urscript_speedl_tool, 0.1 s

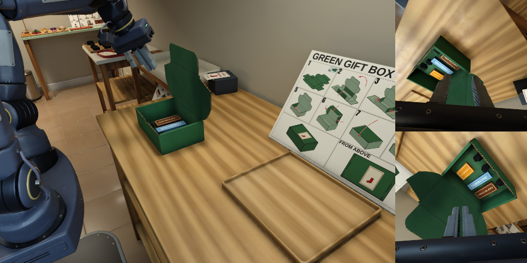R -149 212 741, 38 89 24, -92 33 22, 5. L -244 264 960, 35 91 -21, 38 7 92, 37. Base. Camera 478, -3 52 86, 100 6 0

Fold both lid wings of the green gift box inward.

speedl(in_tool([-0.250, -0.053, -0.009, 0.09, -0.28, -1.14]), a=5) # right
rq_move(238) # right
speedl(in_tool([-0.067, 0.144, -0.025, 0.44, -0.10, 1.04]), a=5) # left
rq_move(169) # left
set_base([0.000, 0.000, 0.00])
